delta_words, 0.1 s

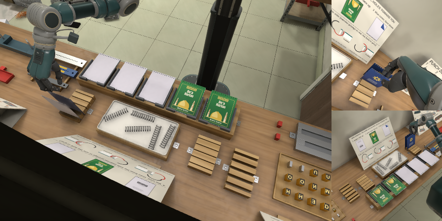R -375 620 454, 1 100 2, -37 3 -93, 10, tips 15 34 124, 24 59 126, 6 60 125, -10 40 66, -21 39 60. Base. Camera 817, 1 87 49, 100 -1 0

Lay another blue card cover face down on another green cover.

R left 10 down 9 near 16 tipaway 1 close 1t500501500i500500500r500500500l500500500 B500500500
